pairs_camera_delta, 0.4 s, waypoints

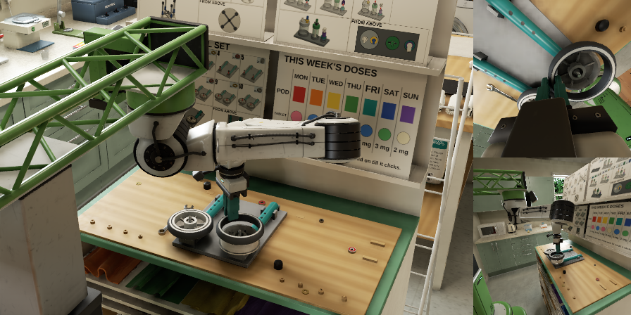R -14 150 1713, 0 88 47, 41 43 -80, 14. Base. Camera 1059, 1 -88 -47

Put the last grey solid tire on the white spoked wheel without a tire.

position x=-1 y=+3 z=+2 rotation rx=+0.0 ry=-0.1 rz=+0.0 grip=-14 | base forward=+0 left=+0 turn_left=+0.0
